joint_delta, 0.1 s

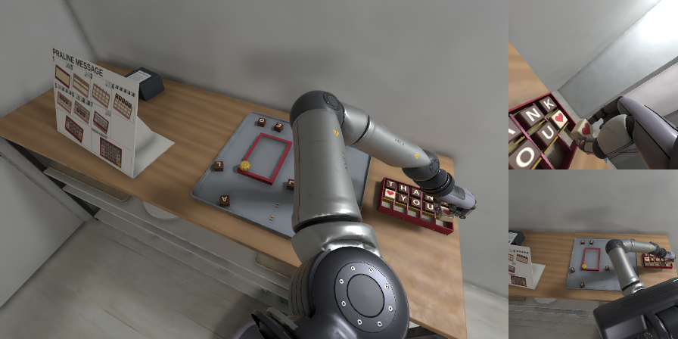R joints 100 43 -69 101 36 -16 60, -51 -621 873, -25 -11 -96, -88 -38 27, 14, tips 12 20 104, 12 56 105, 5 37 57, -8 35 51. Torso joints 760. Base. Head -46 52. Camera 102 -57 1426, 43 -44 -78, -72 -70 0

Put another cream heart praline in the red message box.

R457517519470506473530486t500505499i501496498m500500501r500500500
